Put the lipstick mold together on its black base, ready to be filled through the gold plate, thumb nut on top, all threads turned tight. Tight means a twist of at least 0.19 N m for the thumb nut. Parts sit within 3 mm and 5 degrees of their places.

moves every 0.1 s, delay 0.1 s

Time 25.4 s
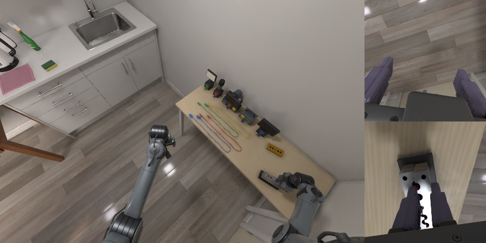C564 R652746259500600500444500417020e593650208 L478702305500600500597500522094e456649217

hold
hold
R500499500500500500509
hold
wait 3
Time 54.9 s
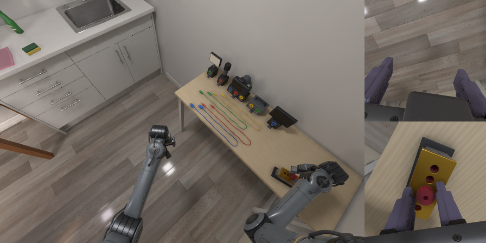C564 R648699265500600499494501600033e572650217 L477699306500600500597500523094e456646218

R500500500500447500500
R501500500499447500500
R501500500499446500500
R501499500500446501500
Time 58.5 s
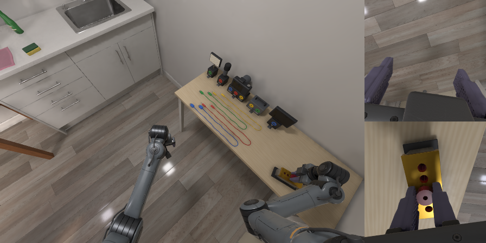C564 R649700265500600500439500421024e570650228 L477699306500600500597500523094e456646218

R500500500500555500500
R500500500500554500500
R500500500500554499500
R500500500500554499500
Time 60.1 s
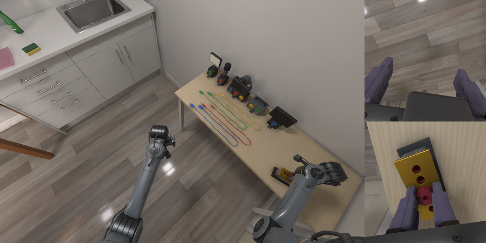C564 R648700266500600499575501566024e580650214 L477699306500600500597500523094e456646218

R500500500500554499500
R500500499500554499500
R500500499500554500500
R500500500500554500500e508498499
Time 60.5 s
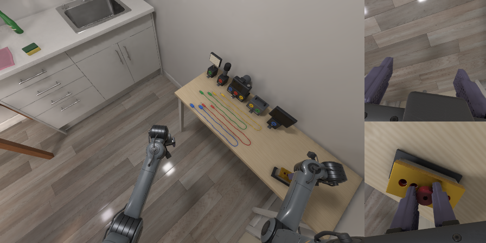C564 R649700266500600500599500488024e586649213 L477699306500600500597500523094e456646218

R500500500500553500500e501500500
R500500499500548499500e498500500
R500500499500540499510
R500500500500524500509
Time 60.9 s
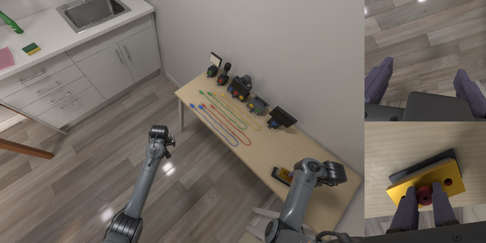C564 R649700266500600500561500421024e588648213 L477699306500600500597500523094e456646218

hold
hold
R500500500500497500500
R500500500500483500500
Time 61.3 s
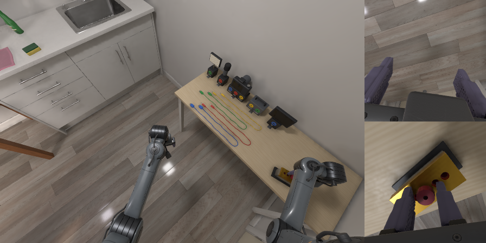C564 R649700266500600500543500410034e589648213 L477699306500600500597500523094e456646218

R500500500500466500500
R499500500500455500500
R499500500500449500500
R500500500500446499500
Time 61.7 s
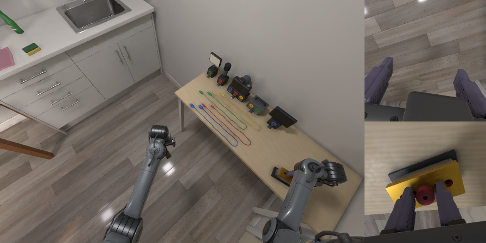C564 R649700266499600500578500438033e586649213 L477699306500600500597500523094e456646218

R500500500500446500500
R500500500500446500500
R500499500500446500500
R499500500500446500500
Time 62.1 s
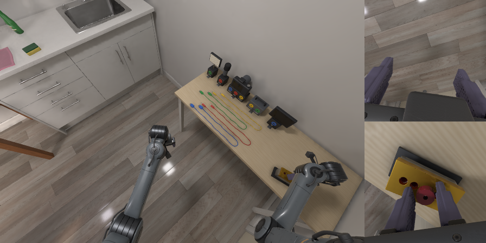C564 R649700266500600499599500516033e580650214 L477699306500600500597500523094e456646218

R500500500500447500500
R500500500500447500500
R500500500500446500500
R500500499500446500500
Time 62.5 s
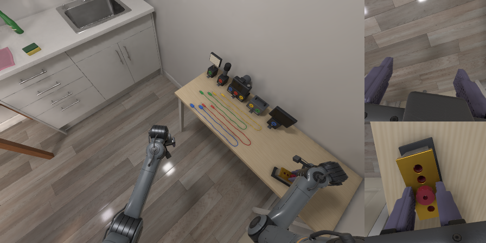C564 R648700266500600499555501584033e575650215 L477699306500600500597500523094e456646218

R500500499500446500500
R500500500500446500500
R500500500500447500500
R500500500500447500500
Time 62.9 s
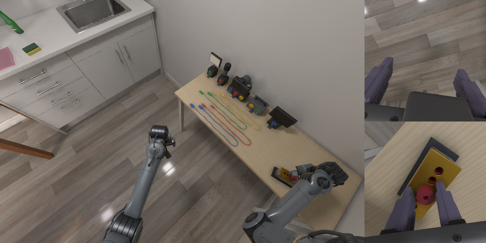C564 R648700265500600500474500597033e571650218 L477699306500600500597500523094e456646218

R500500499499446500500
R501500500499446500500
R501500500500446500500e499500514
R501500500500446500500
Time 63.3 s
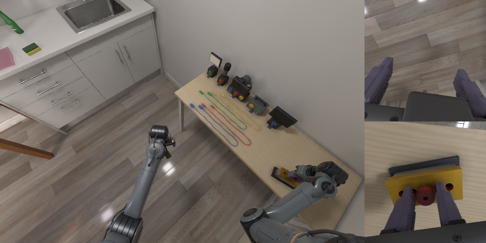C564 R648700265501600499411501546033e570650222 L477699306500600500597500523094e456646218

R500500500500446500500
R500500500500446500500
R500500500499446500500
R501500500499447500500
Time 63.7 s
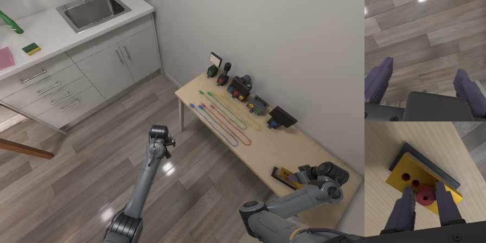C564 R649700265500600500406501465033e570650228 L477699306500600500597500523094e456646218

R501500500500447500500
R500500501500446500500
R500500501500446500500
R500500500499446500500
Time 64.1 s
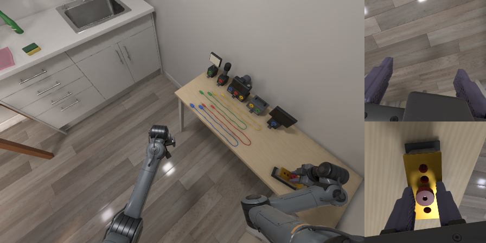C564 R649700265500600500462501407033e572649233 L477699306500600500597500523094e456646218

R500500500499447500500e503498509
R500500500500452501500e501499505
R499500500500460501500e500500502
R499500501500477500500
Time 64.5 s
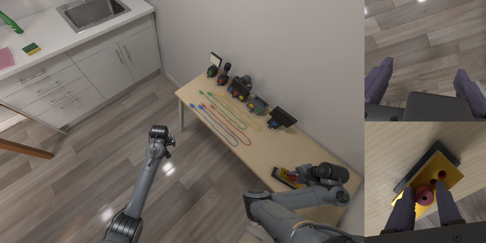C564 R649700265500600500540500408033e573648238 L477699306500600500597500523094e456646218

R500500500
R500500500500499500500
hold
R500500500500500500467
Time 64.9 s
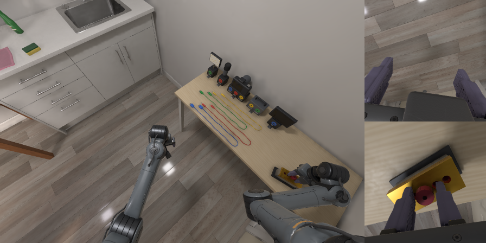C564 R649700266500600500558500418033e573648238 L477699306500600500597500523094e456646218

hold
hold
hold
hold
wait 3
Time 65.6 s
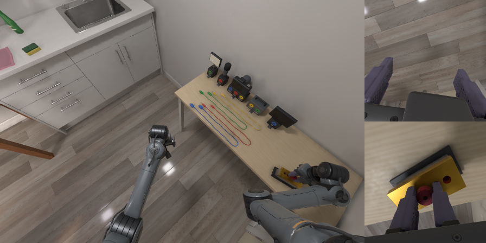C564 R649700266500600500558500419024e573648238 L477699306500600500597500523094e456646218

R500500500500503500500
R500500499500519500500
R500500499500536500500
R500500499500548500500
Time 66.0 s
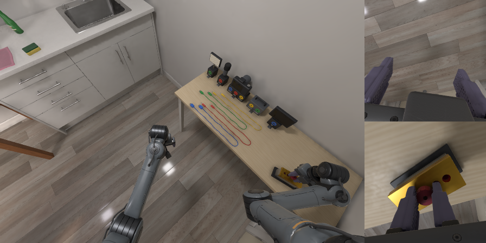C564 R649700266500600500548500412023e573648237 L477699306500600500597500523094e456646218

R500500499500555500500
R500500499500558500500
R500500499500558500500
R500500499500558500500
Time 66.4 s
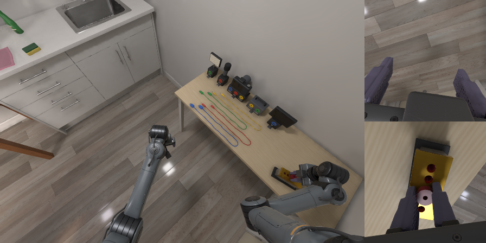C564 R649700266500600500470500405023e571650230 L477699306500600500597500523094e456646218

R500500499500558500500
R500500500500558500500
R500500500500558500500
R500500500500557500500
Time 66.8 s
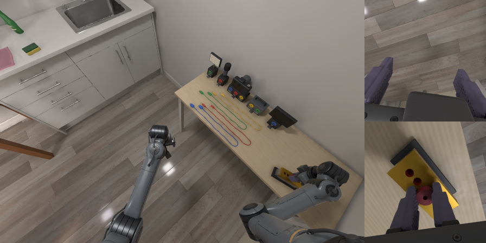C564 R649700265500600500407500464023e570650225 L477699306500600500597500523094e456646218

R500500500500557500500
R500500500500558500500
R500500500500558500500
R500500500500557500500
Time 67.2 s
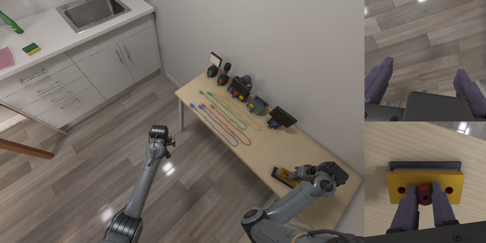C564 R648700265500600500413500550023e571650220 L477699306500600500597500523094e456646218

R500500500500557500500
R500500500500558499500
R500500500500558499500
R500500500500558500500
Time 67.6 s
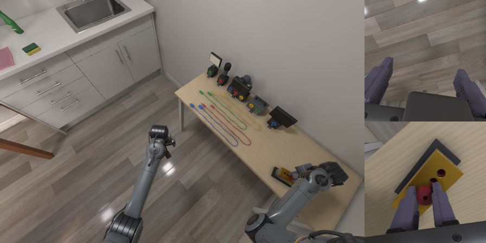C564 R648700266500600499484501599023e574650216 L477699306500600500597500523094e456646218

R500500500501557500500
R500500500501557500500
R500500500500558500500
R500500500500558500500
